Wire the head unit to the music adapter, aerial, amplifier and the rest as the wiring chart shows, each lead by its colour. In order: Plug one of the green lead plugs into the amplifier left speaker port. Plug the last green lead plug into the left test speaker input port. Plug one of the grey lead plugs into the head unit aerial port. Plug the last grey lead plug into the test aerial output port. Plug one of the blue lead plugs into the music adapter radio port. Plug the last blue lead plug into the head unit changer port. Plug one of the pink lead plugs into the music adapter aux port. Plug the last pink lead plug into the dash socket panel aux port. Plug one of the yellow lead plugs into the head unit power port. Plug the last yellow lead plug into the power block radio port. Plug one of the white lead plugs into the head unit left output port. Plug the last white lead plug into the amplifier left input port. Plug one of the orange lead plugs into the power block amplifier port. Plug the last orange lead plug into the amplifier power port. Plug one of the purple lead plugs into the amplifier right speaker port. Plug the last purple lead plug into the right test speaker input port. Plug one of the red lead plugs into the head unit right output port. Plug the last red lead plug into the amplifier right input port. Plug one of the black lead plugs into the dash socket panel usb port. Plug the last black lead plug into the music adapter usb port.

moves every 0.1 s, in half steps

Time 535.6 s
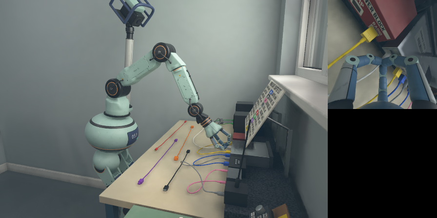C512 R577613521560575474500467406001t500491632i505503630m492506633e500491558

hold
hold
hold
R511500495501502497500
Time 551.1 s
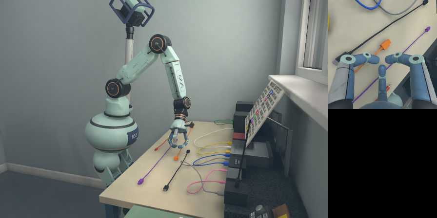C512 R512612522482582445405471487015t500484632i514508633m487508632e495479568

R500522471500506500500
R500526464500506500500
R500524467500504500500
R499522477
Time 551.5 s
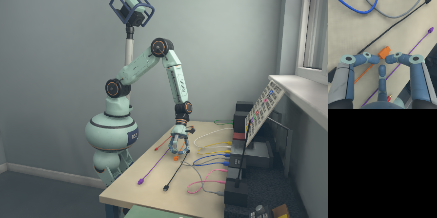C512 R512618515480582446405471491015t500484632i514508633m487508632e498484563

R498522487
R498518494
R499512498t500505500i495498499m504498500
R500508500
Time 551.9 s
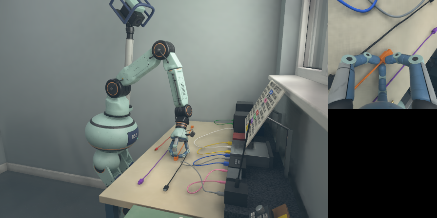C512 R511621514480582446405471491013t500485632i513507633m487507632e499488560

Rt500505500i495498500m504498500
R500506500t500499500i500499500m504497500
Rt500502498i497497498m502498498
Rt500504497i494496496m505497496
R499506498
hold
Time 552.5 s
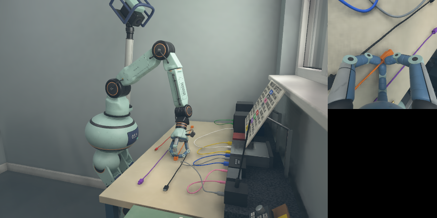C512 R512621514480582446405471491009t500487633i512507631m490506632e500488561

R499506498500502500500m504497497
hold
hold
R499490498
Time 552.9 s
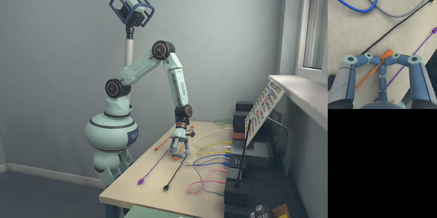C512 R512621514480582446405471492007t500488632i510506630m491506632e500488561

R500472500
R501454502498498501500
R504442507498492501500t500503498i498499499m504497497
R520432516497478499500t500504498i498499499m505497496
